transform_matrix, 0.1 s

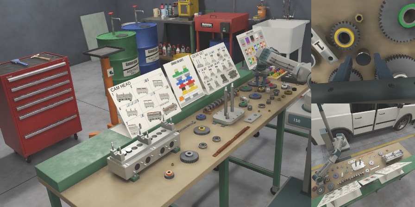R -367 -532 31, 0 1 -100, -2 -100 -1, 42. Base. Camera 1735 460 906, -65 -65 -40, -68 73 -9
matrix: 1.000 -0.016 0.003 -0.367 -0.016 -1.000 0.005 -0.532 0.003 -0.006 -1.000 0.031; gripper: 0.042
base: 0.000 0.000 0.000

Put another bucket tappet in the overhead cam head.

matrix: 1.000 -0.016 0.010 -0.367 -0.016 -1.000 0.000 -0.533 0.010 0.000 -1.000 0.031; gripper: 0.002
